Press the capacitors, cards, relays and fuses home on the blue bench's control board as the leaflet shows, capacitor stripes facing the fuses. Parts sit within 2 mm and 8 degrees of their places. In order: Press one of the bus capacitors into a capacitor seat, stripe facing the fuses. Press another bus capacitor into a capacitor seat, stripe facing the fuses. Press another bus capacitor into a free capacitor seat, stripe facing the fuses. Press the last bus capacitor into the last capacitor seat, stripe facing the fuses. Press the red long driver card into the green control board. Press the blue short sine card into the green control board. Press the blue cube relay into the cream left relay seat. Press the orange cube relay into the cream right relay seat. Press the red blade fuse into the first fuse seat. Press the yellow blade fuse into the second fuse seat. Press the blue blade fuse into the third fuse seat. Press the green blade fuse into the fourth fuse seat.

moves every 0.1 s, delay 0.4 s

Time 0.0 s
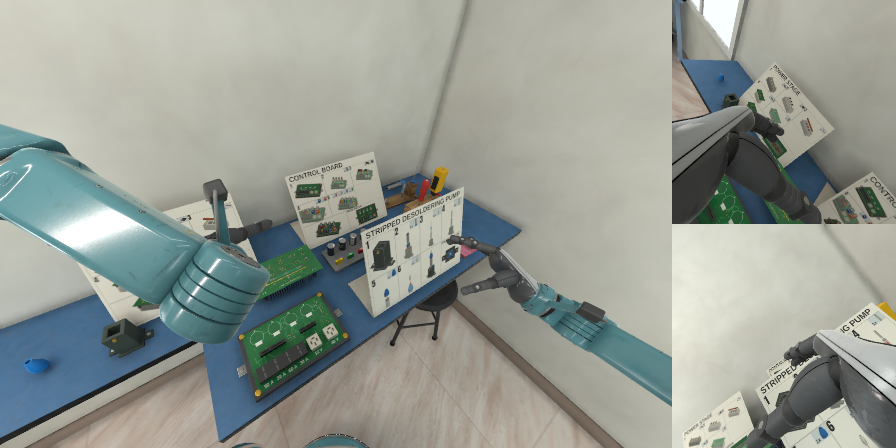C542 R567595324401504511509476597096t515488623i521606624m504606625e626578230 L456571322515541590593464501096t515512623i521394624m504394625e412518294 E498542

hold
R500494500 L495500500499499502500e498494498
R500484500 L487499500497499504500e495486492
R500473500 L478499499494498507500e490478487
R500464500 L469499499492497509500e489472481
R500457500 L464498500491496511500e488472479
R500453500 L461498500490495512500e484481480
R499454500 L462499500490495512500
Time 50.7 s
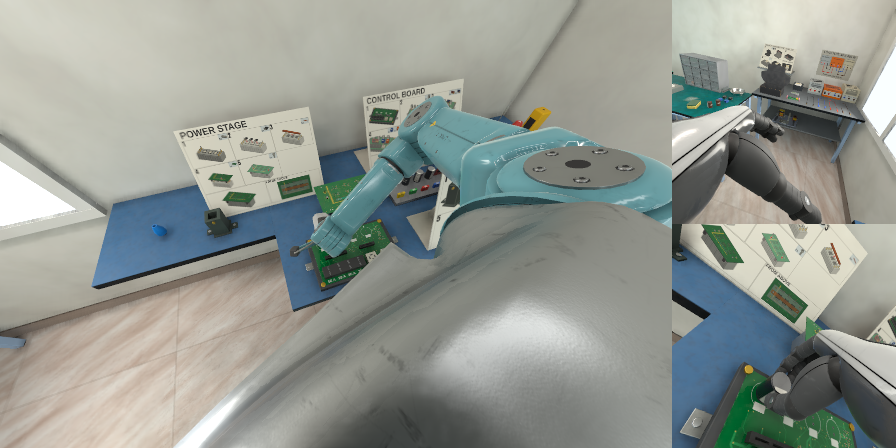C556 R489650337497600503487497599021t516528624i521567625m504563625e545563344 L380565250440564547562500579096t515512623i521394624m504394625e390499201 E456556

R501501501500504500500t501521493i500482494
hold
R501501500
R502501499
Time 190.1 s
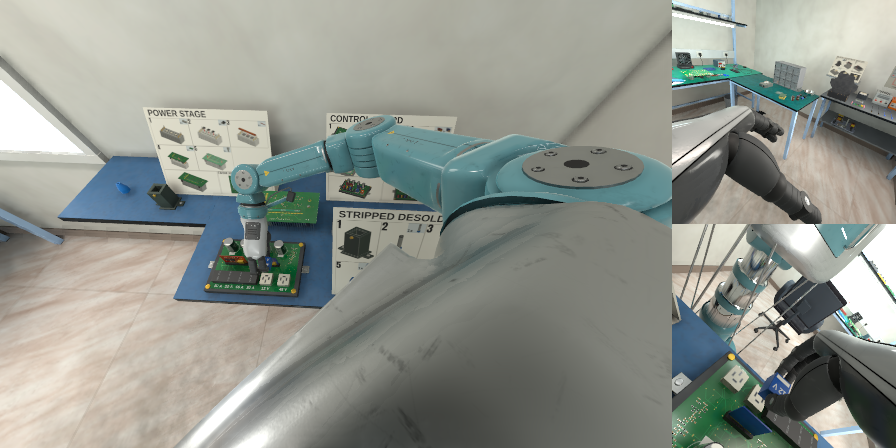C556 R452639311496600495498495400023t516528624i521566625m504565625e517567337 L380566250440564547562500579096t515512623i521394624m504394625e390499201 E456556

hold
hold
R499503501
R499506501
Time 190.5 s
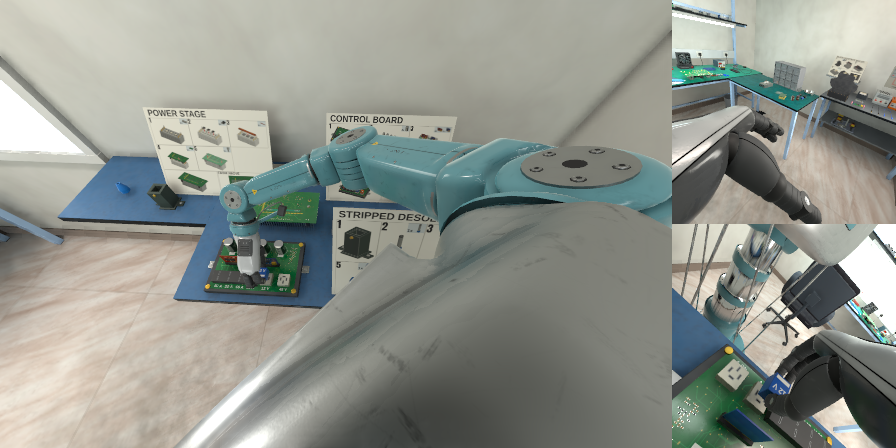C556 R449646307499600500498500400023t516528624i521566625m504565625e511570333 L380566250440564547562500579096t515512623i521394624m504394625e390499201 E456556

R500506501
R500504500
R500504500
R500504500
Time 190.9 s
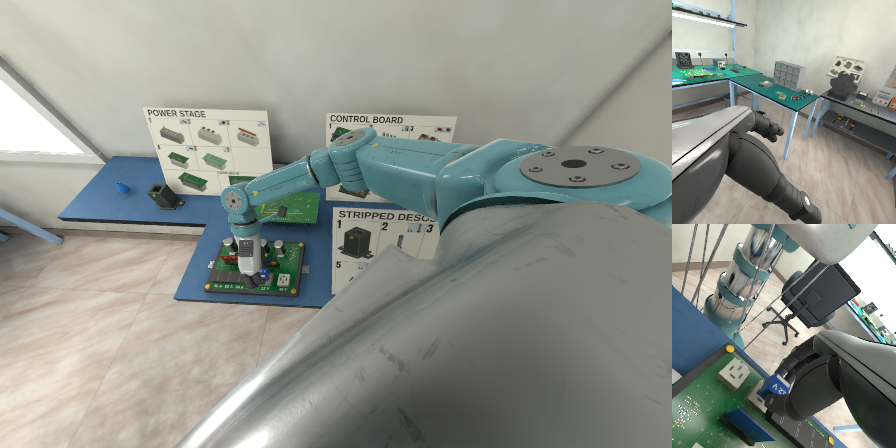C556 R449647307499600500498500400023t516528624i521566625m504565625e511570333 L380566250440564547562500579096t515512623i521394624m504394625e390499201 E456556

R500503500
hold
R500501500
hold
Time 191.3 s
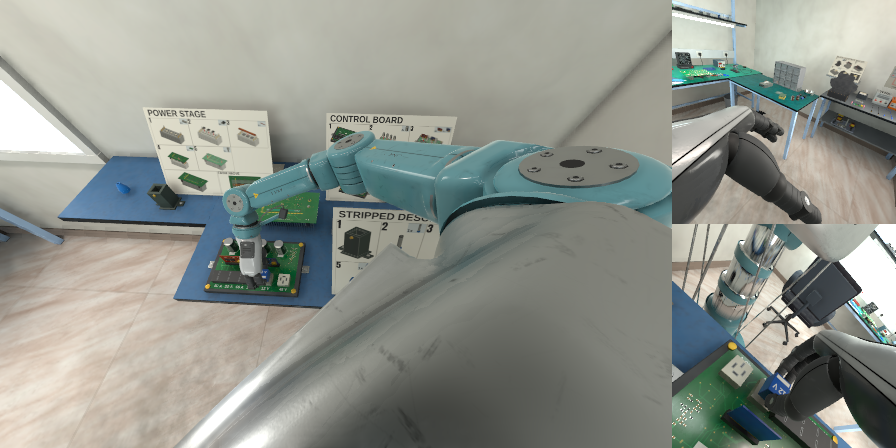C556 R449649308499600500498500400023t516528624i521566625m504565625e510571332 L380566250440564547562500579096t515512623i521394624m504394625e390499201 E456556

Rt502522493i499487496m500492497
Rt503529489i499482493m500489496
Rt503530488i499481493
R500503500t503531488i499480493m500488496
R500505500
R500506500i500480493
R500508500
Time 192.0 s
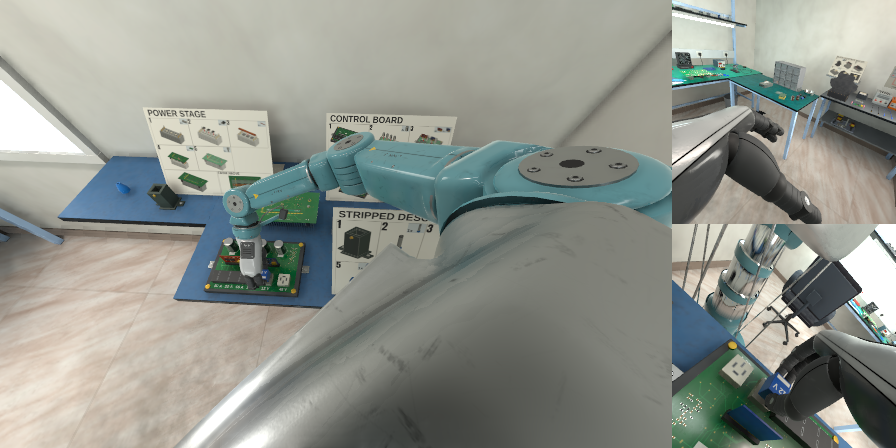C556 R449650308499600500498500400022t516528624i521565625m504565625e510572331 L380566250440564547562500579096t515512623i521394624m504394625e390499201 E456556

R500509500500500499500
R501510500
R501511500
R501512500
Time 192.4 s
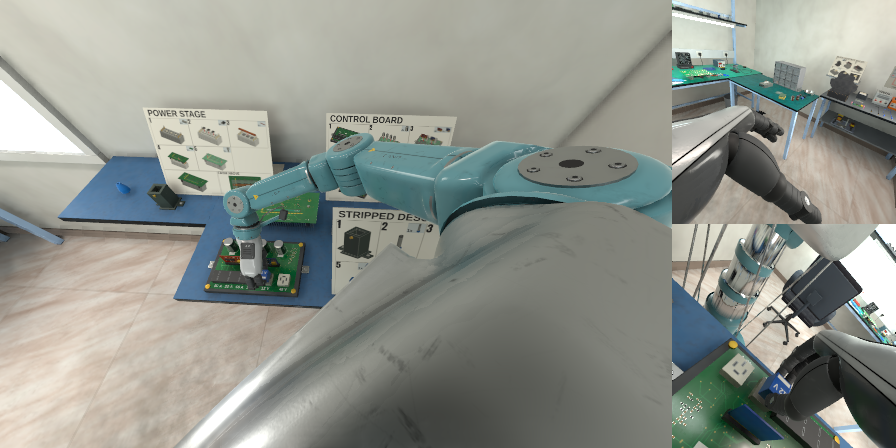C556 R449650308499600500498500400022t516528624i520565625m503565625e510572331 L380566250440564547562500579096t515512623i521394624m504394625e390499201 E456556

hold
hold
hold
R501505500
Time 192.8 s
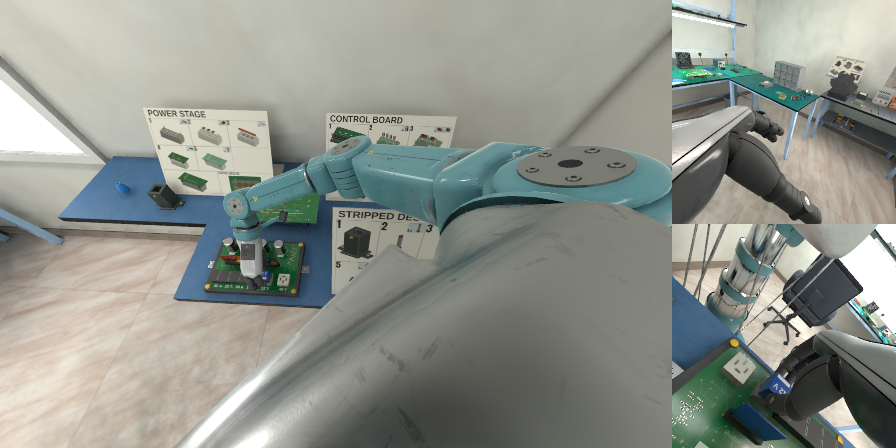C556 R449652308500600500498500400022t516528624i522565625m503565625e509573330 L380566250440564547562500579096t515512623i521394624m504394625e390499201 E456556

R501502500
R500500500
R500499500
hold
hold
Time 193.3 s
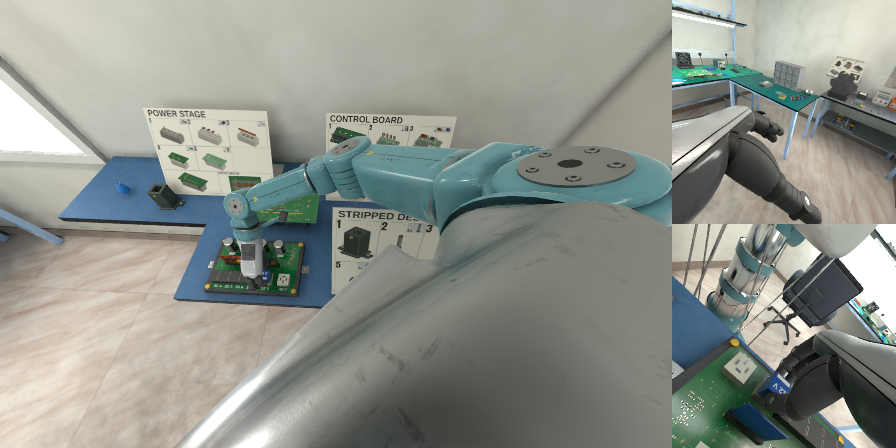C556 R449652308500600500498500400022t516528624i522565625m503565625e509573330 L380566250440564547562500579096t515512623i521394624m504394625e390499201 E456556

Rt501516495i499490497m501494498
Rt500499500i500499500m500499500
Ri500501500m500501500
Rt500499500i500502500m500502500
Rt500499500i500502500m500502500
Rt500498500i500503500m500503500
Rt500494500i500506500m500506500
Rt500495500i500505500
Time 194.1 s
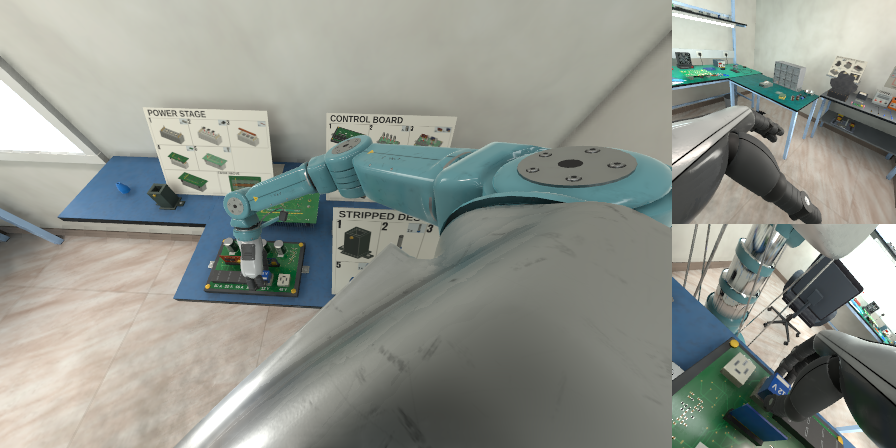C556 R449651307500600500498500400026t516526624i522567625m504566626e509573330 L380566250440564547562500579096t515512623i521394624m504394625e390499201 E456556

Rt499497500i500502500
hold
R500494500
R500484500
R505476505500497501500
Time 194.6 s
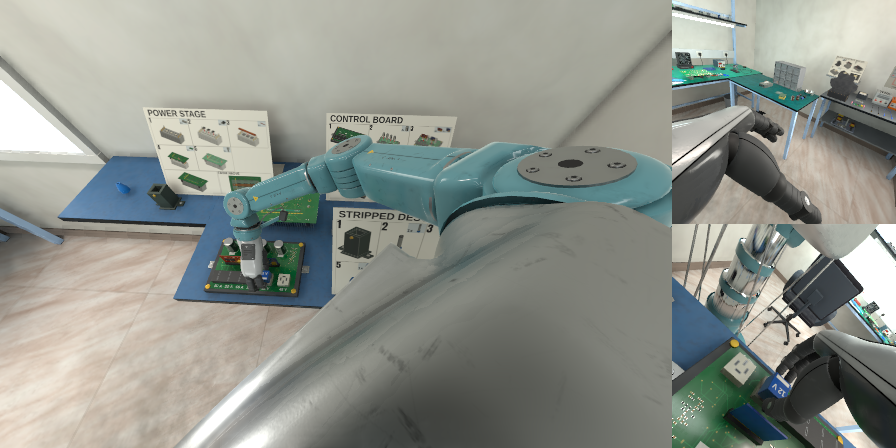C556 R449651308500600500498500400036t516521624i522573625m504572626e509573330 L380566250440564547562500579096t515512623i521394624m504394625e390499201 E456556

R514474514499492501500
R524477525498490501500
R533483533498489501500
R540489537499488501500
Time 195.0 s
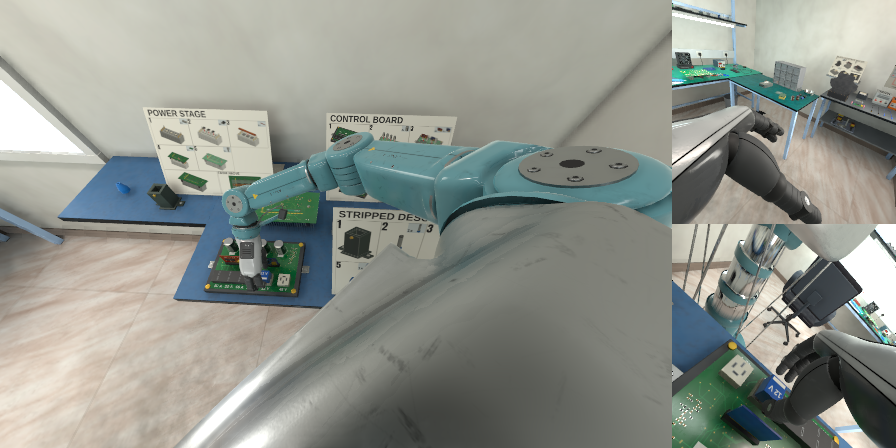C556 R449648308500600500498500400037t515520624i522572625m504573626e510571332 L380566250440564547562500579096t515512623i521394624m504394625e390499201 E456556

R543492537499488502500
R544494535499488501500
R546496532499488501500
R548499529500487500500
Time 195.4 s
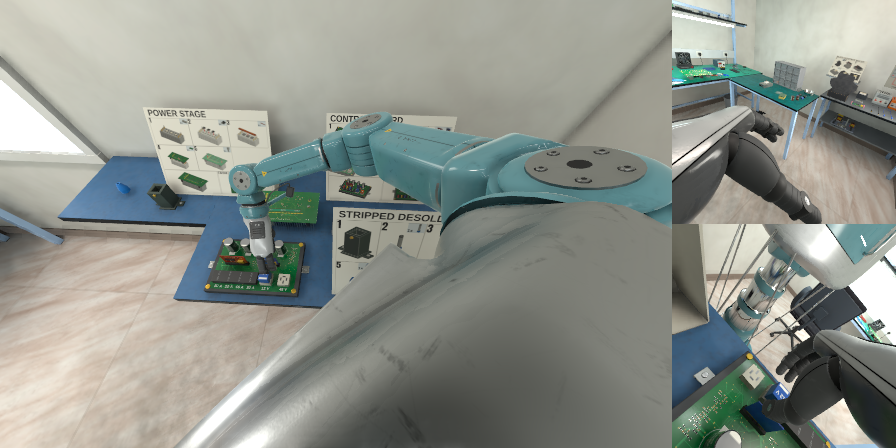C556 R459639317498600498511499401037t515520624i522572625m504573626e519565339 L380566250440564548562500579096t515512623i521394624m504394625e390499201 E456556

R550502526500487500500
R552503522500486500500
R553505520501486500500
R553507518501485500500
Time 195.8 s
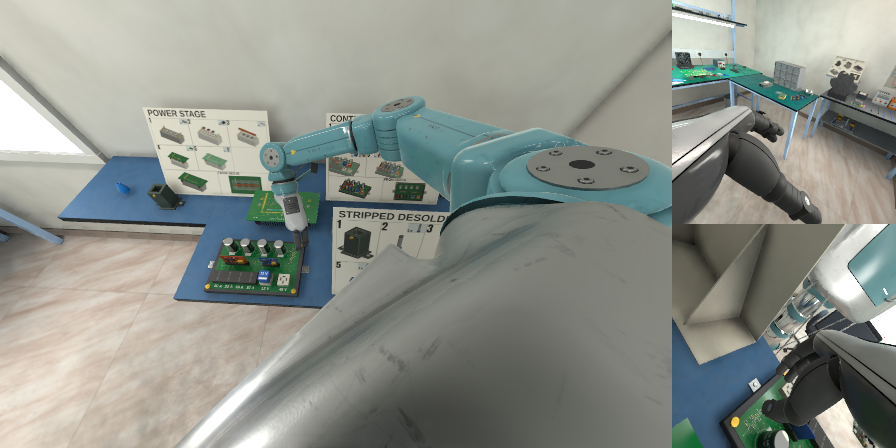C556 R478636332495600496529498404037t515520624i522572625m504573626e533561344 L380566250440564548562500579096t515512623i521394624m504394625e390499201 E456556

R553508516501484499500
R553508514501483499500
R554509512501482499500
R554510510502480499500
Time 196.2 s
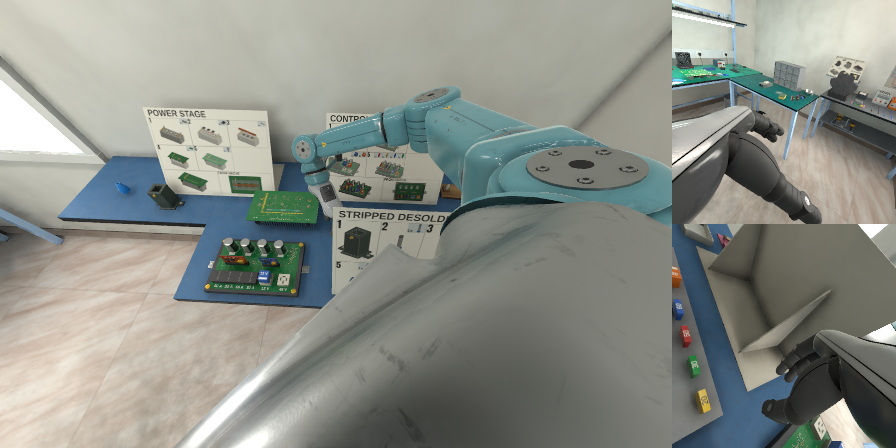C556 R500637342495600496548499412037t515520624i522572625m504573626e547558346 L380566250440564548562500579096t515512623i521394624m504394625e390499201 E456556

R555511509502478499500
R554511508502476499500e528490493
R553512506502473499500
R547511504502472499500
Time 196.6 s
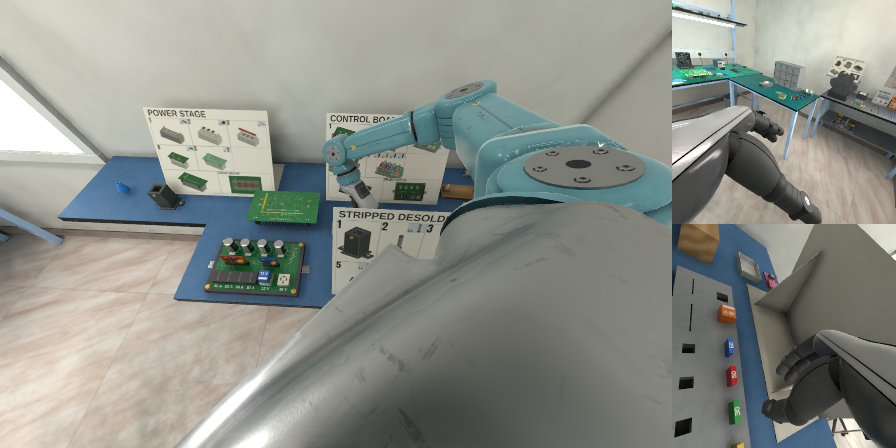C556 R524641348496600496568500427037t515520624i522572625m504573626e561556344 L380566250440564548562500579096t515512623i521394624m504394625e390499201 E456556

R541510502502473499500
R531510501501476499500
R520510501501482499500
R510507500501489499500
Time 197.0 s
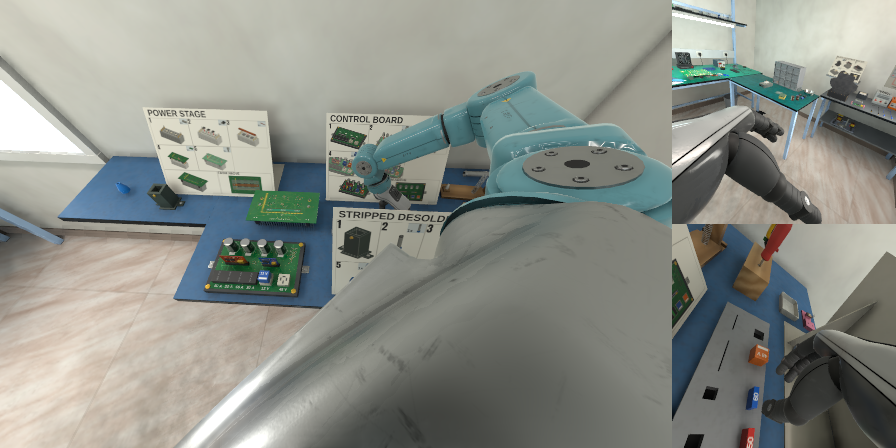C556 R547646352498600498590501456037t515520624i522572625m504573626e573552341 L380566250440564547562500579096t515512623i521394624m504394625e390499201 E456556

R503503500501495500500
hold
R500500500500500500500
hold
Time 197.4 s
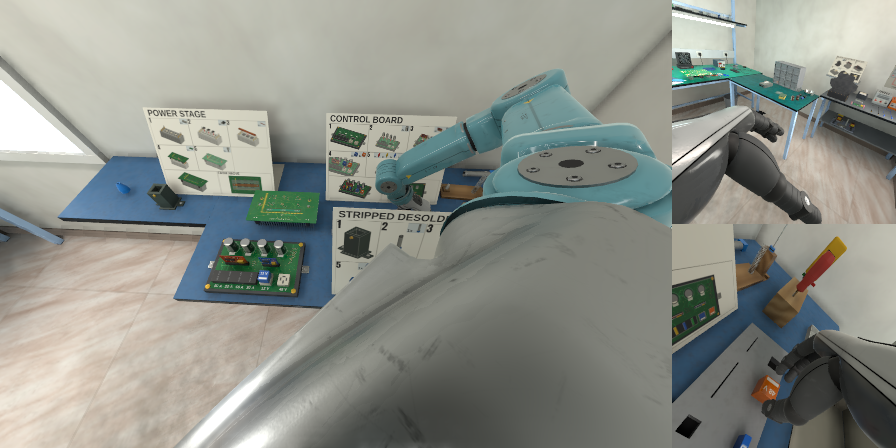C556 R561650352500600499600500490037t515520624i522572625m504573626e581550338 L380566250440564547562500579096t515512623i521394624m504394625e390499201 E456556

R500503500
R501509500500501500500
R501513499
R501514499
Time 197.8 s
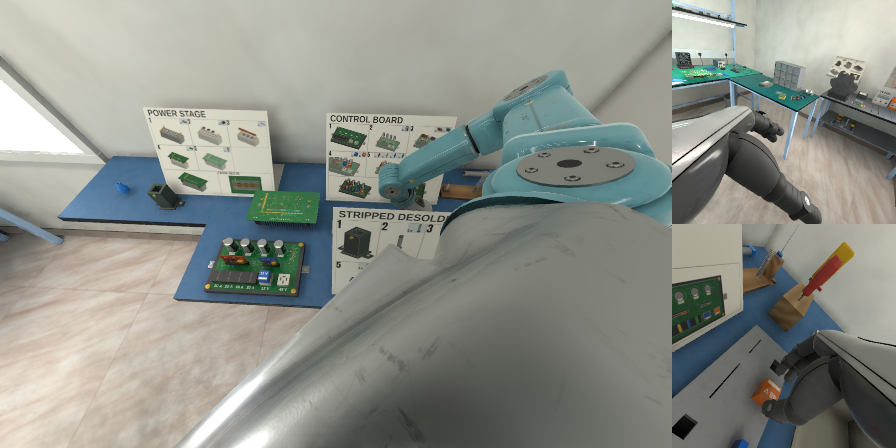C556 R562651352500600500600500495037t515520624i522572625m504573626e581550337 L380566250440564547562500579096t515512623i521394624m504394625e390499201 E456556

R500510500
hold
hold
hold
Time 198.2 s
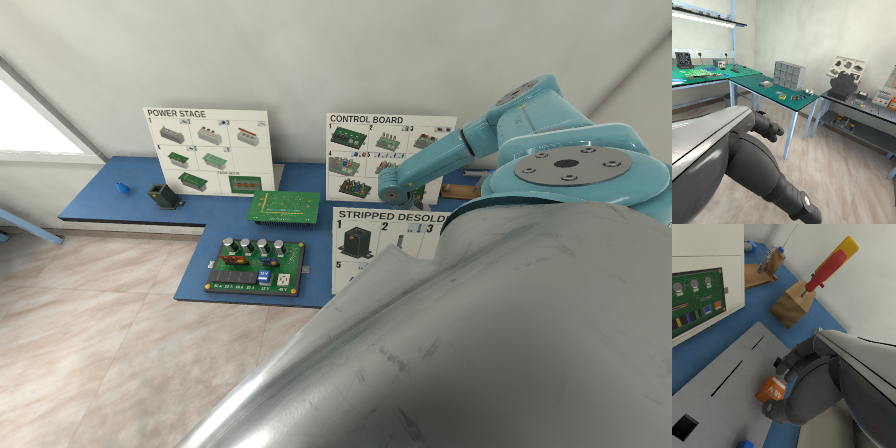C556 R562655352500600500600500494037t515520624i522572625m504573626e580552338 L380566250440564547562500579096t515512623i521394624m504394625e390499201 E456556

Rt500506500i500495500m501494499
hold
Rt500506500i500495500m500494500
Rt500505500i500495500m500495500
Rt500505498i499497499m500499499
Rt502520494i499488496m500495497
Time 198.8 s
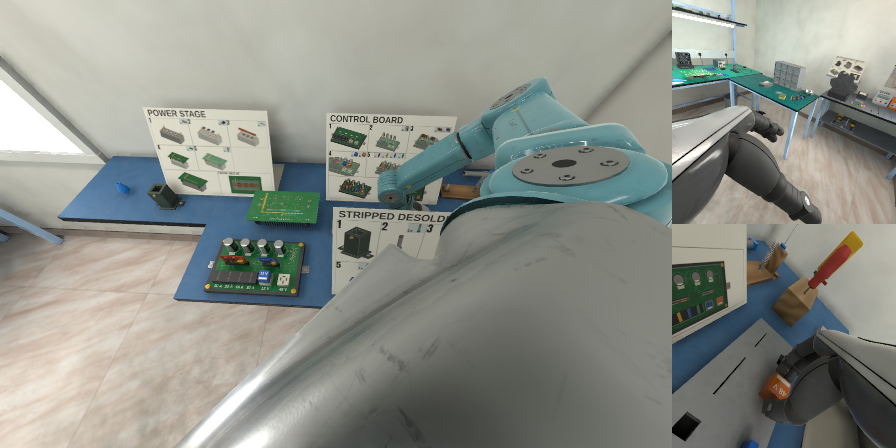C556 R562657352500600500600500494035t515521624i522571625m504572626e578554338 L380566250440564547562500579096t515512623i521394624m504394625e390499201 E456556

Rt503531488i499481493m500491496
Rt503530488i499481493m500490496
R500498500t503530488i499480493m500489496
R500494500t503529489
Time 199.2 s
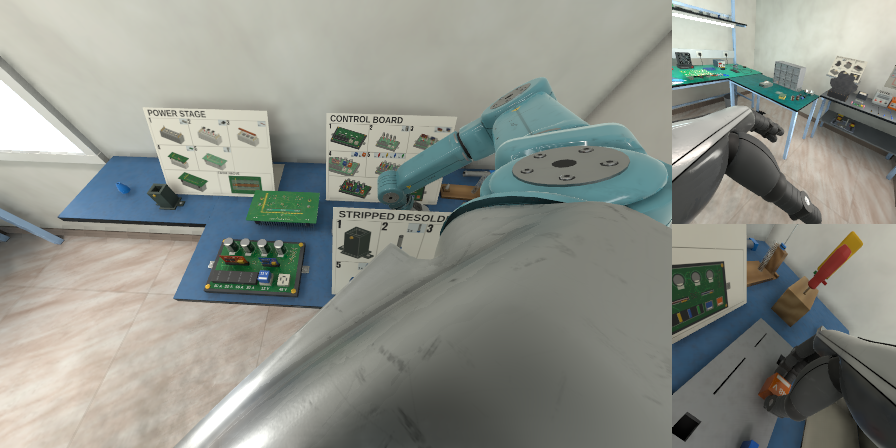C556 R562657352500600500600500494025t515526625i521566625m504566625e579554338 L380566250440564547562500579096t515512623i521394624m504394625e390499201 E456556

R500490500t503528490m501490497
R500486500t503525491i500482494m501491497
R500484500t502523492i500485495m501492497
R500484500t502521493i499486496m500493498
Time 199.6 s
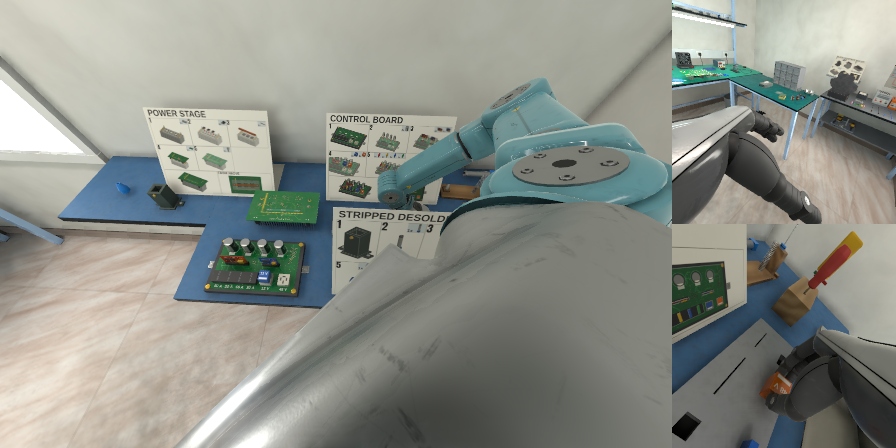C556 R562656352500600500600500494022t515529624i521566625m504566624e579553338 L380566250440564547562500579096t515512623i521394624m504394625e390499201 E456556

R500489500t502519494i499487496
R500495500t502518495i499488497
Rt501517495m500494498
Rt501517495i500489497
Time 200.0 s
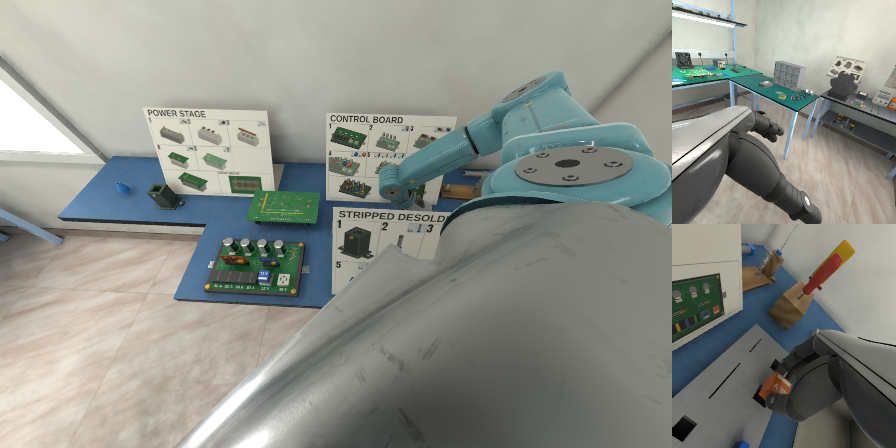C556 R562651352500600500600500494022t515529624i522566625m504566625e582550337 L380566250440564547562500579096t515512623i521394624m504394625e390499201 E456556

Rt501516495
R497496500499503500500
R490488499499509501500
R478482499498516502500t501517495
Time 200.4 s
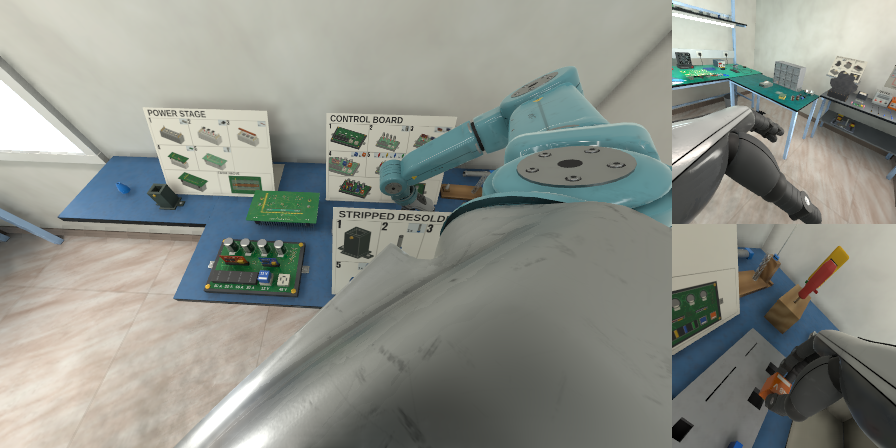C556 R562648352500600500600500494023t515528624i521566625m504566625e583549336 L380566250440564547562500579096t515512623i521394624m504394625e390499201 E456556

R465479498496521502500t501518495i499488497
R454479497495523503500i499488496
R449482495494523502500e471502514
R447486494494522501500
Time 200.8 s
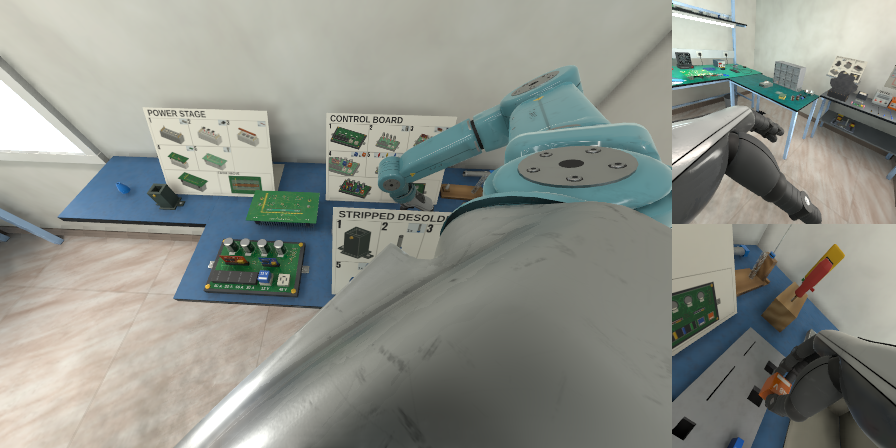C556 R560645352499600499599501488023t515528624i521566625m504566625e583549337 L380566250440564547562500579096t515512623i521394624m504394625e390499201 E456556

R445489494495521501500
R445492492495521500500
R445495491496521499500
R445497489496520498500t502519494
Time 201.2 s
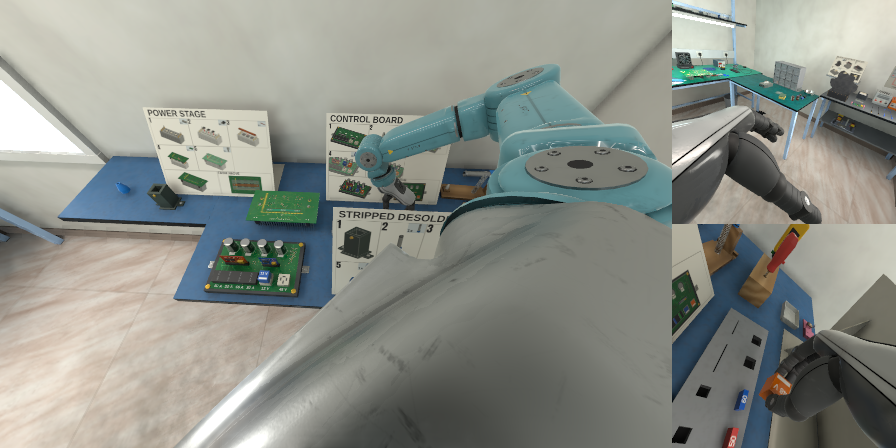C556 R542637350495600493590502456023t514528624i521565625m504566625e574549341 L380566250440564547562500579096t515512623i521394624m504394625e390499201 E456556

R445498487496519498500
R446499485497519498500
R448501481499519498500
R450502476500519497500
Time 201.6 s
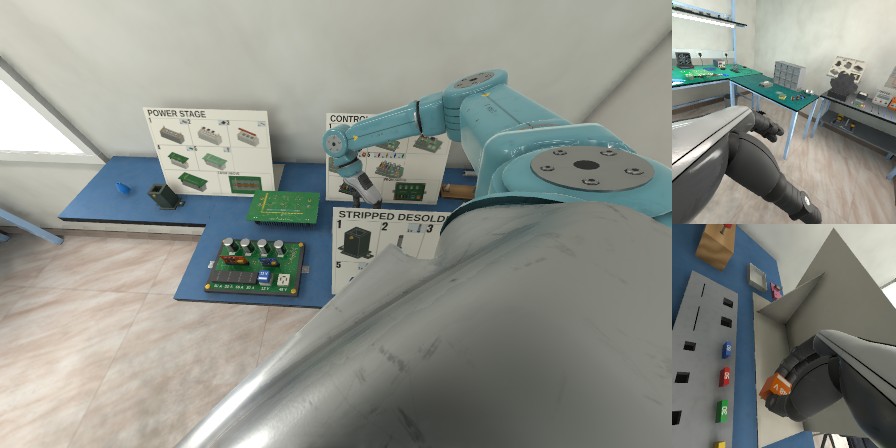C556 R518633347492599489572498430023t514528624i521565625m504566625e559553346 L380566250440564547562500579096t515512623i521394624m504394625e390499201 E456556

R452503471500518496500
R455503466501518496500e475505496
R459504461503517497500
R464505457504517497500
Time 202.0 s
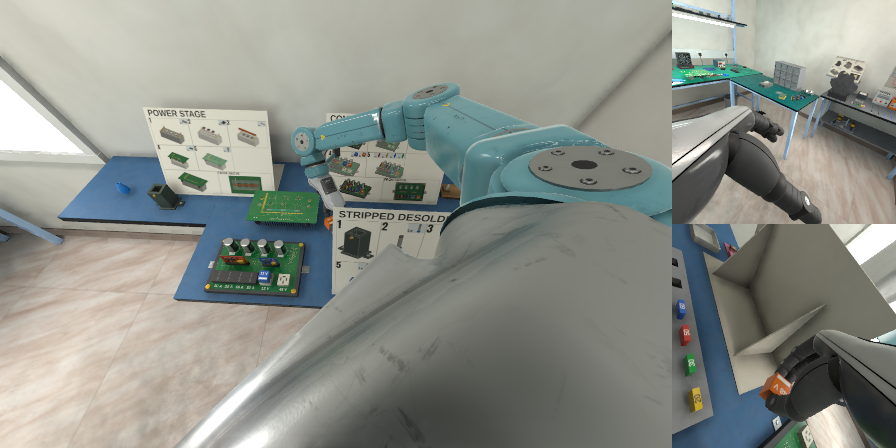C556 R495633340493599487549492413023t514528624i521565625m504566625e542558346 L380566250440564547562500579096t515512623i521394624m504394625e390499201 E456556

R469507454505517496500
R474511458504516496500
R481516466503514498500
R489521479503510499500
